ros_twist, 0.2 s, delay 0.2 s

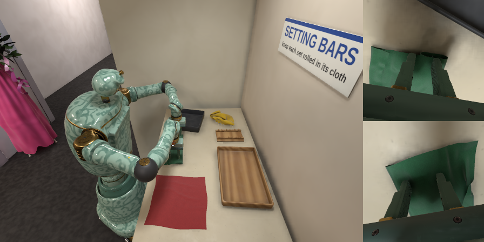R 458 -86 29, -1 0 -100, -100 2 1, 40. L 465 123 28, -1 0 -100, 100 0 -1, 26. Base. Camera 577 -816 786, -7 82 -57, 100 5 -5

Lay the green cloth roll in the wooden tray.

right_twist: {linear: {x: 0.003, y: 0.000, z: -0.016}, angular: {x: 0.00, y: 0.00, z: 0.00}}
right_gripper: {position: 0.040}
left_twist: {linear: {x: 0.002, y: 0.000, z: -0.016}, angular: {x: 0.00, y: 0.00, z: 0.00}}
left_gripper: {position: 0.026}
cmd_vel: {linear: {x: 0.000, y: 0.000}, angular: {z: 0.00}}
